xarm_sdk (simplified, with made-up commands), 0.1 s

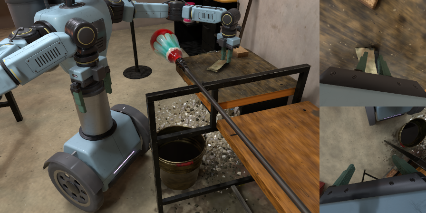R 330 -268 800, 0 0 -100, 0 100 0, 110. L 508 471 656, -3 2 -100, 87 -49 -3, 29. Camera 872 -758 1230, -44 70 -56, 86 50 -6
right.set_servo_cartesian([330.3, -267.7, 799.5, -180.0, 0.0, -180.0])
right.set_gripper_position(850)
left.set_servo_cartesian([508.3, 471.0, 655.7, -178.1, 0.0, 60.6])
left.set_gripper_position(225)

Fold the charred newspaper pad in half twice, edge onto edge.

left.set_servo_cartesian([508.3, 471.0, 644.7, -178.1, 0.0, 60.1])
